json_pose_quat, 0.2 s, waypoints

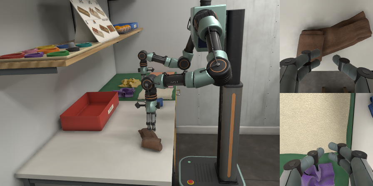R 485 -240 104, 0 0 -100, 1 100 0, 8, tips 0 -13 145, 12 12 147, -12 11 146. L 348 444 87, -1 2 -100, -8 -100 -2, 24, tips 0 21 145, 12 -20 146, -12 -20 146. Base. Camera 207 1479 630, 17 -93 -32, -98 -16 -7
{"right": {"position": [0.485, -0.240, 0.104], "rotation": [0.000, 0.006, 1.000, 0.000], "gripper": 0.008, "thumb": [0.000, -0.013, 0.145], "index": [0.012, 0.012, 0.147], "middle": [-0.012, 0.011, 0.146]}, "left": {"position": [0.348, 0.444, 0.087], "rotation": [0.009, -0.999, 0.040, 0.003], "gripper": 0.024, "thumb": [0.000, 0.021, 0.145], "index": [0.012, -0.020, 0.146], "middle": [-0.012, -0.020, 0.146]}, "base": [0.000, 0.000, 0.000]}

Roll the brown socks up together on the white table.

{"right": {"thumb": [0.000, -0.014, 0.146], "index": [0.012, 0.012, 0.146]}, "left": {"position": [0.349, 0.462, 0.090], "rotation": [-0.038, -0.997, 0.063, 0.005], "thumb": [0.000, 0.022, 0.145]}}
